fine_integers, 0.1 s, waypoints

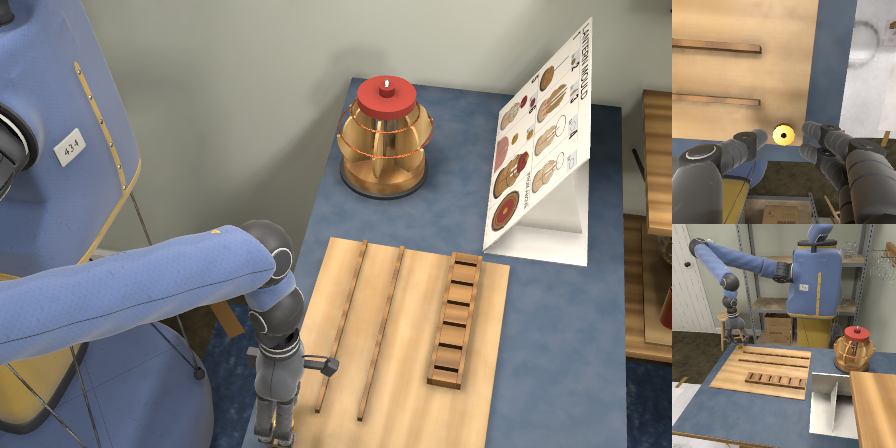R 639 -360 49, 0 1 -100, 6 -100 -1, 43, tips 0 -33 177, 15 32 178, -15 32 178. Base. Camera 962 -1165 1353, -20 67 -71, 96 27 -1
63854,-36047,4949,-31348,-913,57,4274,0,-3318,17670,1517,3220,17817,-1517,3192,17807,0,0,0

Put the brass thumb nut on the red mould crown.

63891,-36007,3895,-31359,-915,3,4247,0,-3256,17595,1517,3234,17857,-1517,3206,17823,-2,-13,-7
